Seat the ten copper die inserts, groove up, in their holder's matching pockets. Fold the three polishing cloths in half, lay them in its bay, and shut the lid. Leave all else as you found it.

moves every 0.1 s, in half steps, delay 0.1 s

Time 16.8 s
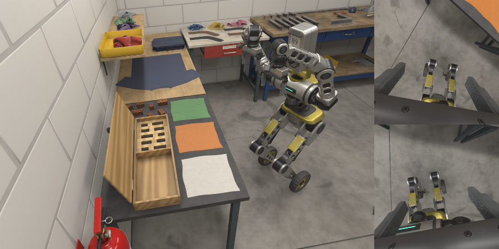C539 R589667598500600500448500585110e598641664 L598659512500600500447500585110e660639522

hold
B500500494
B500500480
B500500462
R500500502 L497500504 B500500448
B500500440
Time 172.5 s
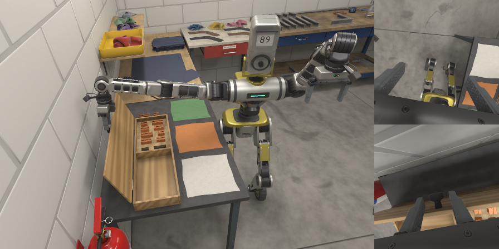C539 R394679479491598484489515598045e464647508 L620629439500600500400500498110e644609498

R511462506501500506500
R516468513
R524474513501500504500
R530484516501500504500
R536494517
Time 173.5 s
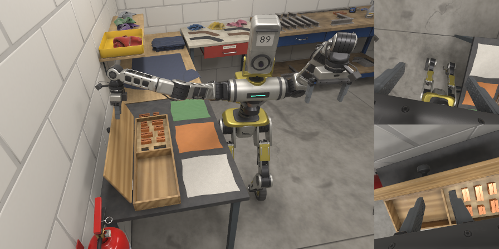C539 R409670487487598487488512599045e485638486 L620629439500600500400500498110e644608498

R530502516
R518500512
R509500506
hold
hold
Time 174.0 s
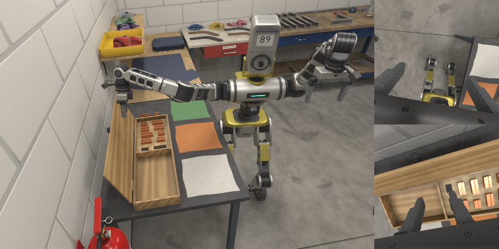C539 R414670490488599488488511599045e488638484 L620629439500600500400500498110e644608498

hold
R503510517502498498500
R505520538
R509530559505500497500
R513538574505500495500e493506503
R515542580505498493500e489504506
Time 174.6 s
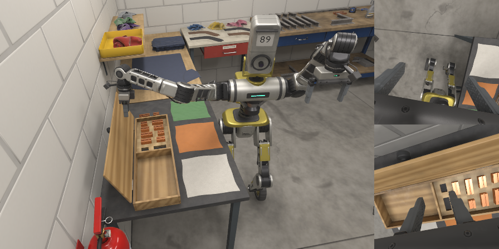C539 R415674497490599490487509599045e488639483 L620629439500600500400500498110e644608498

R515542580505498493500e484508507
R514542580507498493500e482512507
R515544580507498493500e480512510
R515542582507498495500
R513542582507498495500
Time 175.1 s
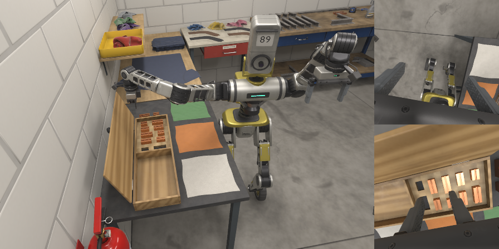C539 R420686519496600495486504599045e484641485 L620629439500600500400500498110e644608498

R511542581507500495500
R510544579505500495500
R502544578
R492546576
R486548575
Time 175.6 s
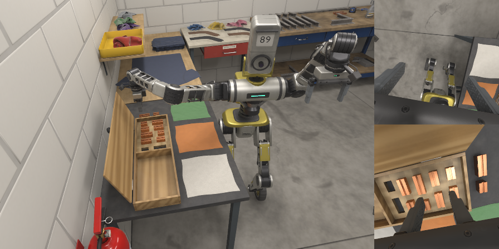C539 R422699542500600499485501599045e473646494 L620629439500600500400500498110e644608498

R484548574
R486548577
R486548577
R486548577502500500500
R486548573
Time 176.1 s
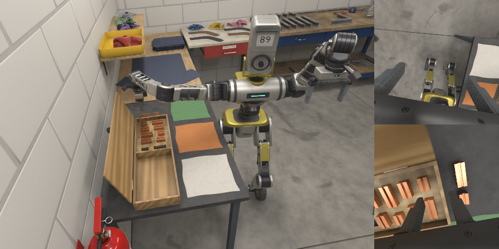C539 R419710561500600499485501599045e464651505 L620629439500600500400500498110e644609498

R488552565
R490560553500500500500
R494574531
R498580510
R500568500
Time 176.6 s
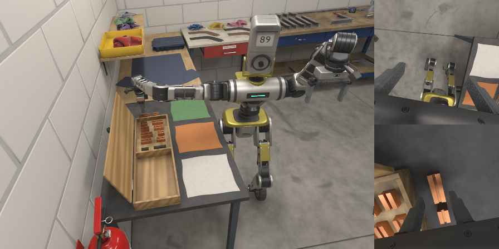C539 R416729577500600500485500599045e457660520 L620629439500600500400500498110e644609498

R500550500
R500526500
hold
R500500498
hold
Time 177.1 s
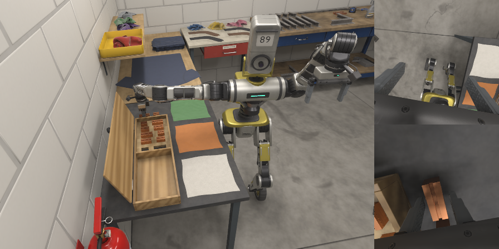C539 R416738577500600500485500599045e457661521 L620629439500600500400500498110e644608498

R500500500500500500460
R500500500500500500460
R500500500500500500464
hold
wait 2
R500482500e502490498
